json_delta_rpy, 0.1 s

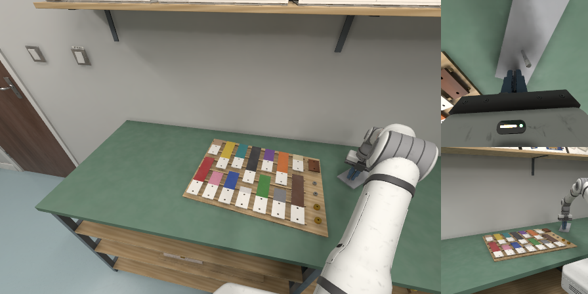R 686 -309 32, 0 0 -100, -44 -90 0, 7. Base. Camera 7 166 698, 75 15 -65, 19 -98 0

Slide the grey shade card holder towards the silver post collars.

{"arm": {"position": {"x": 0.1, "y": -0.2, "z": 1.1}, "grip": 0.00}}
